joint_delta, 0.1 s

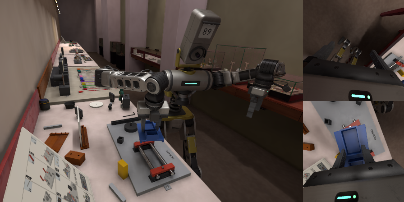R joints 110 60 -97 100 -68 109 -134, 383 -301 1007, -26 1 -97, 7 100 0, 46. L joints 122 50 -100 111 -65 97 -90, 380 200 1052, 0 0 -100, 50 -87 0, 110. Torso joints 356. Base. Camera 922 -454 1354, -89 25 -38, 24 97 7

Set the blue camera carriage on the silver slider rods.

R445479487531450449418492 B500500500
